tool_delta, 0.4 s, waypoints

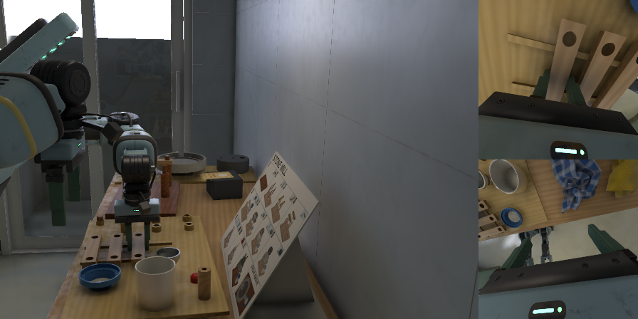R -285 280 761, -1 100 -1, 13 -1 -99, 110. L -250 527 1145, 0 100 0, -98 0 -19, 32. Base. Camera 1358, 1 24 97, 100 -3 0

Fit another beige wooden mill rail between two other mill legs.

L500500494500500500468 B500500500
